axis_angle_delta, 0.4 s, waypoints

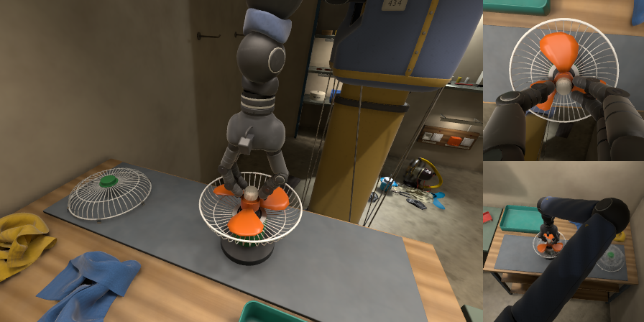R 773 -270 186, -1 0 -100, 7 -100 0, 31, tips 0 -27 177, 15 26 178, -15 26 178. Base. Camera 1147 -139 490, -79 -34 -51, -41 91 4

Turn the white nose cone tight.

position: 0.0 0.0 0.1; rotation: 0.01 0.00 1.00 38.2; gripper: 2.1; thumb: 0.0 0.6 0.0; index: 0.0 -0.4 0.1; middle: 0.0 -0.5 0.0
base: 0.0 0.0 0.0
